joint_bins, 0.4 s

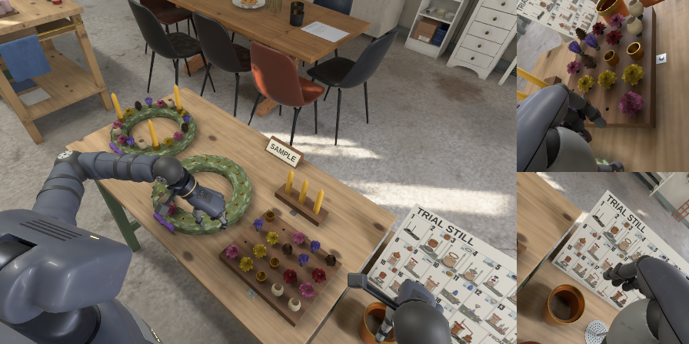R joints 92 82 -66 120 80 -83 37, 470 -364 216, 0 0 -100, 100 0 0, 96, tips 15 -12 123, 21 106 124, 4 106 125, -13 107 122, -28 104 102. L joints 63 57 -59 129 79 -68 8, 422 128 83, 0 0 -100, -51 86 0, 27, tips 15 -18 124, 15 -76 125, 7 -43 74, -10 -40 65, -21 -39 58. Torso joints 649. Base. Camera 104 -287 869, 53 42 -73, 65 -76 4

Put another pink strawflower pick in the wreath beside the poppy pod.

128 128 128 128 128 127 129 255 128 128 128 128 128 128 128 128 128 128 128 128 128 128 128 123 86 105 116 89 130 148 71 128 128 128 128 128 128 128 128 128 128 128 128 128 128 128 128 128 128 128
